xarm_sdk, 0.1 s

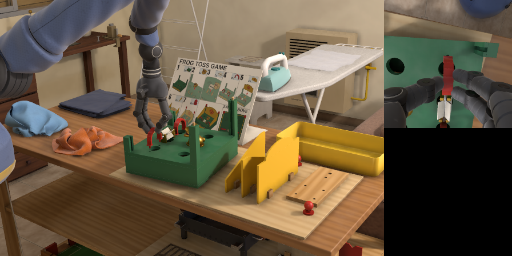R 498 -487 171, 1 3 -100, 22 98 4, 11, tips 0 -17 176, 15 16 178, -15 16 178. Base. Camera -1088 -1122 807, 89 28 -35, 29 -96 -4
arm.set_servo_cartesian([498.0, -487.4, 171.1, 177.9, 0.3, 167.4])
arm.set_gripper_position(60)
arm.move_thumb(0.0, -17.2, 176.2)
arm.move_index(15.2, 16.1, 178.0)
arm.move_middle(-15.2, 15.9, 178.2)
base.move(0.0, 0.0, 0.0)

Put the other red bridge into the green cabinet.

arm.set_servo_cartesian([496.7, -486.8, 168.6, 177.9, 0.3, 167.4])
arm.set_gripper_position(0)
arm.move_thumb(0.0, -4.7, 170.9)
arm.move_index(15.2, 5.3, 174.1)
arm.move_middle(-15.2, 5.8, 174.6)
base.move(0.0, 0.2, 0.0)
